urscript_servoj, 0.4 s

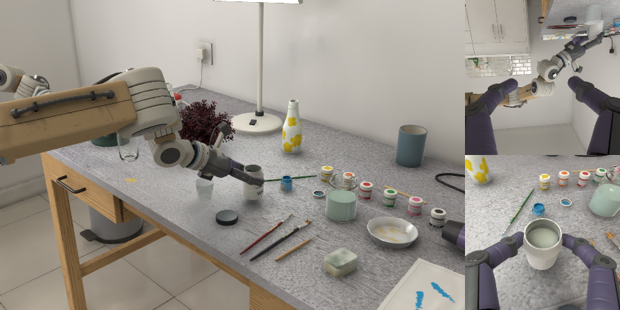R joints 98 15 -123 75 -44 -46 -108, 667 -245 70, 83 -22 -50, -26 -96 -1, 40, tips 0 -28 145, 0 28 145. L joints 63 46 -66 102 -30 26 -30, 432 52 163, 8 -97 -21, 100 9 0, 64, tips 0 41 146, 0 -40 147. Torso joints 377. Camera -81 -949 589, 63 65 -42, 71 -70 -1
servoj([1.7186, 0.2642, -2.1446, 1.3155, -0.7662, -0.8039, -1.8801]) # right
rq_move(175) # right
set_thumb([0.000, -0.028, 0.145]) # right
set_index([0.000, 0.028, 0.145]) # right
servoj([1.0995, 0.8083, -1.1567, 1.7735, -0.5181, 0.4470, -0.5168]) # left
rq_move(125) # left
set_thumb([0.000, 0.041, 0.146]) # left
set_index([0.000, -0.040, 0.147]) # left
set_torso([0.377])

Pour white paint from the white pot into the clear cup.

servoj([1.7495, 0.0767, -1.7914, 1.2235, -1.2901, -0.6869, -1.5060]) # right
rq_move(204) # right
set_thumb([0.000, -0.003, 0.136]) # right
set_index([0.000, -0.008, 0.130]) # right
rq_move(124) # left
